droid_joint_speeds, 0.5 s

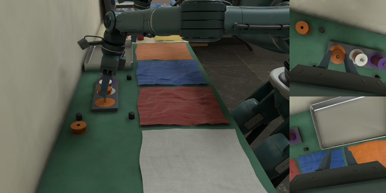R joints 90 62 -84 111 -99 86 -131, 477 -280 113, 25 0 -97, 1 -100 0, 40. L joints 97 24 -105 82 -95 71 -120, 573 101 60, 26 0 -97, 1 -100 0, 40. Torso joints 267. Base. Camera 476 939 449, -3 -89 -45, -100 4 -1

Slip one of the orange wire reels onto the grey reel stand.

[0.00, 0.00, 0.00, 0.00, 0.00, 0.00, 0.00, 0.64, -0.05, -0.02, -0.08, -0.01, -0.04, -0.10, 0.03, 0.73, 0.002, 0.000, 0.000, 0.000]
